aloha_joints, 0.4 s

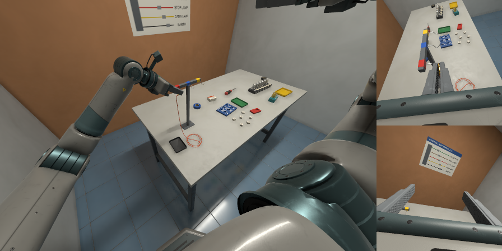R joints 26 87 48 136 -108 91 31, 409 -514 639, 98 -20 -7, -17 -95 25, 128. L joints 71 -6 -51 87 -118 74 -6, 625 -299 313, 21 -78 -59, -98 -18 -11, 6. Torso joints 678. Camera 125 -47 609, 63 -38 -68, -52 -86 0
[1.239, -0.109, -0.884, 1.515, -2.067, 1.284, -0.111, 0.05, 0.462, 1.511, 0.841, 2.381, -1.878, 1.596, 0.533, 1.00, 0.678]

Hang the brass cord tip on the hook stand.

[1.237, -0.107, -0.884, 1.512, -2.067, 1.281, -0.116, 0.00, 0.462, 1.511, 0.841, 2.381, -1.879, 1.596, 0.533, 1.00, 0.678]
